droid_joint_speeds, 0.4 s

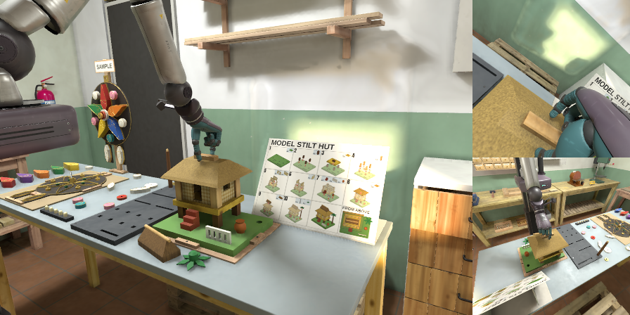R joints 19 50 8 109 -13 -17 -2, 566 -75 223, 3 0 -100, 100 -2 3, 33, tips 15 14 124, 15 80 126, 6 45 66, -10 43 59, -22 40 53. Torso joints 966. Base. Camera -244 -718 455, 82 53 -23, 54 -84 -4

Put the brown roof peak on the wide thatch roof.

[-0.02, -0.21, 0.00, 0.13, 0.05, 0.07, 0.03, 0.54, 0.000, 0.000, 0.000, 0.000, -0.003, 0.001, 0.001, -0.003, 0.010, 0.000, -0.007, 0.009, 0.001, -0.002, 0.011, 0.000, 0.000, 0.000, 0.000]
